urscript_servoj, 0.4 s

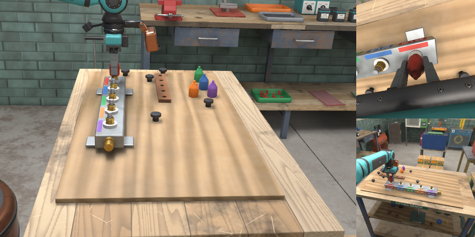R joints -6 0 101 0 79 2, 654 63 98, 0 0 -100, -7 100 0, 31. Camera 788 -1309 525, 5 92 -40, 100 -4 5
servoj([-0.1067, 0.0017, 1.7613, -0.0003, 1.3735, 0.0387])
rq_move(183)

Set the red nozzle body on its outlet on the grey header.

servoj([-0.1071, 0.0035, 1.7761, -0.0003, 1.3571, 0.0391])
rq_move(200)
